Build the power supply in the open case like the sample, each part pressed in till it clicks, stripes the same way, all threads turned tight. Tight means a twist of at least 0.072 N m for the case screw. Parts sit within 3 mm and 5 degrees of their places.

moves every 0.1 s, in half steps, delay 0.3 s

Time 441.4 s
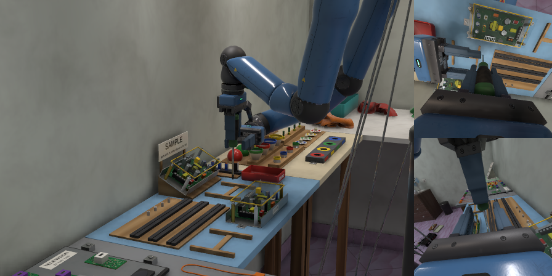C515 R518620695459506409409501541046e605576721 L517615694500600500457500410031e563578633

hold
R500498502500500500460
R500500500500500500460
R500500500500500500460
R500498500500500500461
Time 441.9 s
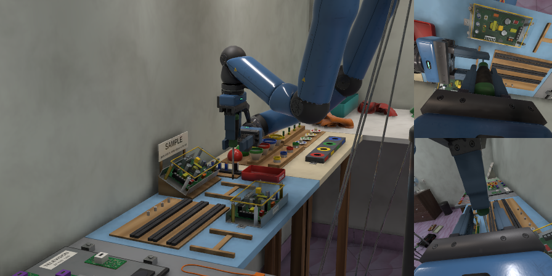C515 R516620692459506409409500542046e604576719 L517614694500600500457500410031e563578633

R502498500
hold
hold
L500500500
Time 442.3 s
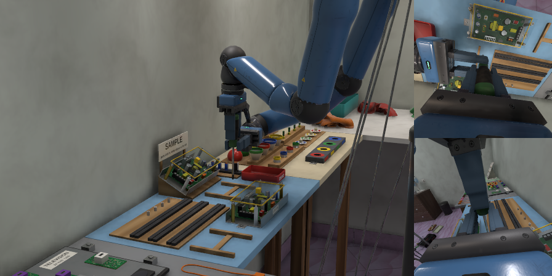C515 R516620692459506409409500542027e604576719 L517614694500600500457500410031e563578633

hold
hold
L500500502500498500525
hold
L498500500500500500500
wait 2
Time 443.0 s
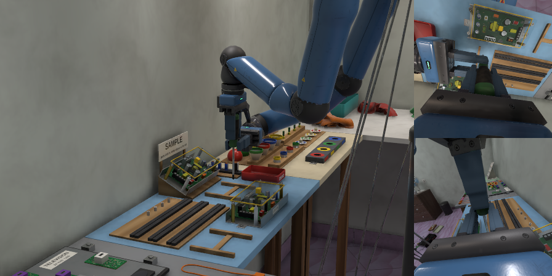C515 R516620692459506409409501541026e604576719 L517614695500600500458500409031e563578633

hold
L494498503
L483496509
L467496518
L450498525
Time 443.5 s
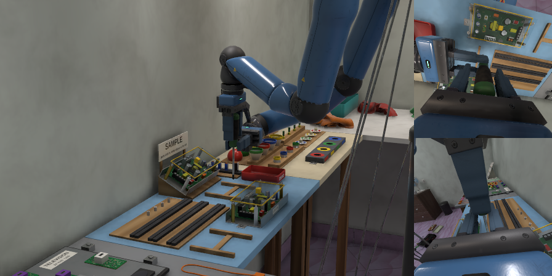C515 R516620692459506409409500542026e604576719 L517615695500600500458500409056e563578633

L446500526
L459500519
L475498510
hold
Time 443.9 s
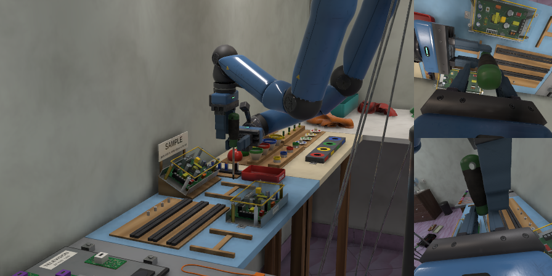C515 R516620692459506409409500542026e604576719 L509614698500600500458500409056e558576638

hold
hold
hold
R503502504504500497500
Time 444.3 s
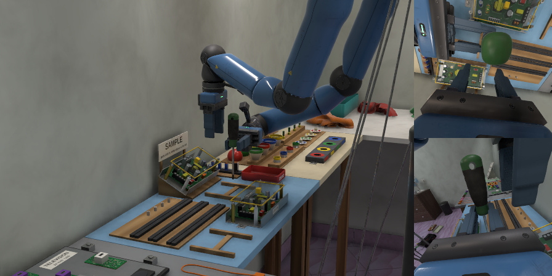C515 R516620692459506409409501542026e604576719 L503614701501600500458500409056e553573642

R508506509510500496500
R517510515517500493500 L500500500
R526514520523500490500
R532518523526500487500
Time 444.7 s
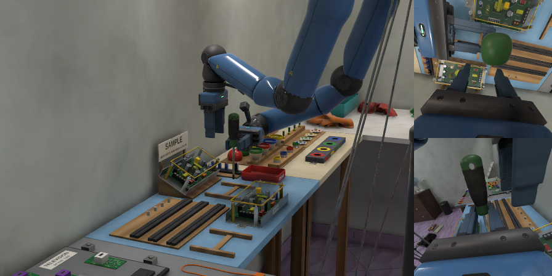C515 R517620693459507409409501542026e605576719 L503614701500600500458500409056e554574642

R535520524530500487500
R535520526532500486500
R535520528532500484500
R536520530530500485500
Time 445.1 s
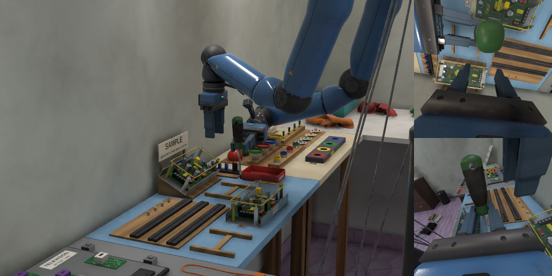C515 R522623697460525412409500542026e612578717 L503614701500600500458500409056e554574642

R536520530530500485500
R537520528532500484500
R539520528532498486500
R541522527530498487500
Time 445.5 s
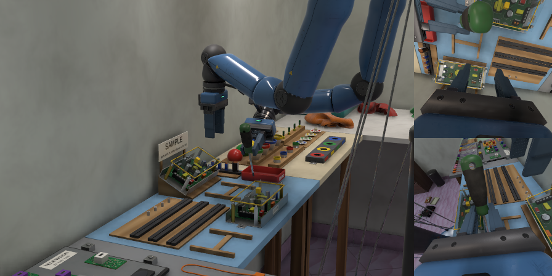C515 R530628704464550421409500542026e620580714 L503614701500600500458500409056e554574642

R544522529530500485500
R545524527532500484500
R547524526532500486500
R549524526532500486500
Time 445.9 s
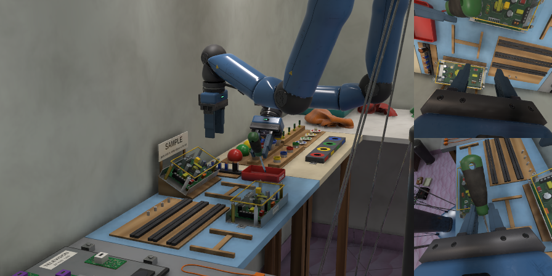C515 R538633710471571436409500542026e626580711 L503614701500600500458500409056e554574642

R551526526532500484500
R553526525532500484500
R553526525530500485500
R553526525530500487500
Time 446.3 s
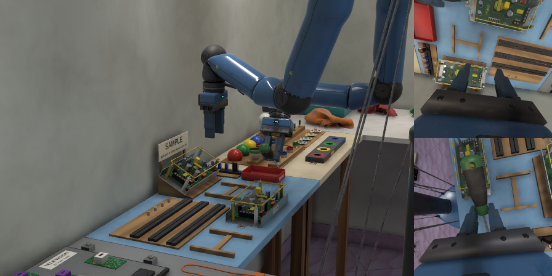C515 R549638716479587456409500542026e633580707 L503614701500600500458500409056e554574642

R551526528532500486500
R549526526530500487500
R544530521526500487500
R533546515519500491500
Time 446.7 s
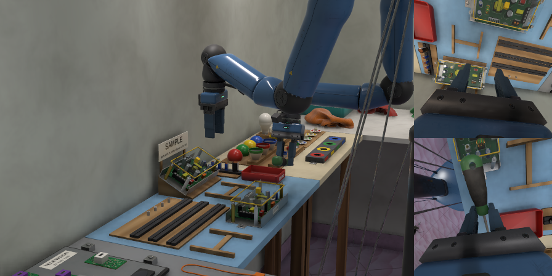C515 R561645722490597478409500542026e640580704 L503614701500600500458500409056e554574642

R518562509511500494500
R509560505
R502548502
R500532500
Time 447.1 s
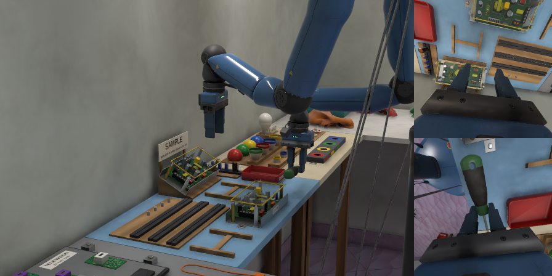C515 R570653727499600498409500542026e645579704 L503614701500600500458500409056e554574642

R500516498
R500506498
hold
R500504498500500500500
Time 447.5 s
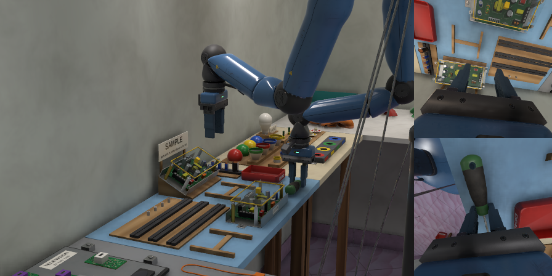C515 R571664728500600500409500542026e643579704 L503614701500600500458500409056e554574642

hold
R500504498500500500519
hold
hold
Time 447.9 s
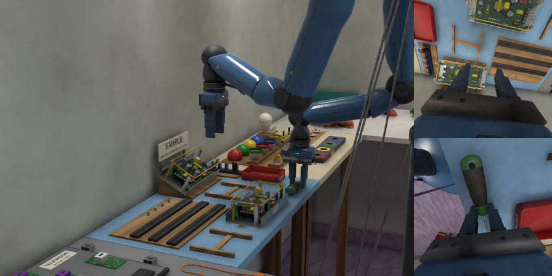C515 R571664728500600500409500542026e643579704 L503614701500600500458500409056e554573642

hold
hold
hold
hold
